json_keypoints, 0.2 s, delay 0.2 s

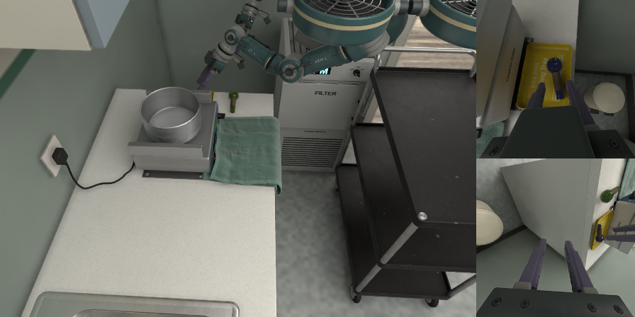R 416 -158 963, 34 58 -74, 22 72 66, 33. L 533 88 976, 56 11 -82, 18 -98 -1, 38. Camera 338 1072 1796, 4 -62 -79, -100 -5 0
{"right": {"points": [376.0, -226.9, 1052.1, 410.6, -177.0, 945.2, 422.0, -138.4, 980.2]}, "left": {"points": [465.6, 74.7, 1074.5, 538.1, 60.0, 975.7, 527.8, 116.7, 976.5]}}

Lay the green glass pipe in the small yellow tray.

{"right": {"points": [376.0, -226.8, 1052.0, 410.6, -176.9, 945.1, 422.1, -138.3, 980.2]}, "left": {"points": [410.9, 115.4, 1087.2, 463.0, 72.8, 983.1, 481.9, 131.4, 986.9]}}
